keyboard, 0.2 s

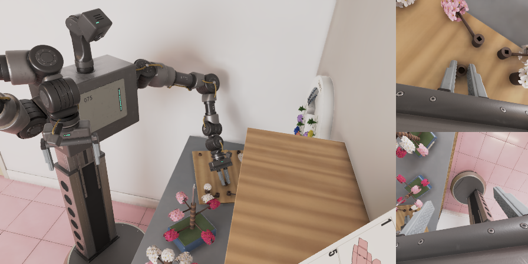R -317 546 665, 0 100 0, -96 0 -28, 110. L 191 1061 1174, 31 74 -59, -89 0 -46, 20. Base. Camera 1086, 2 54 84, 100 -5 0

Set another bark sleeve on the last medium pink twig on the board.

L> r10 x4
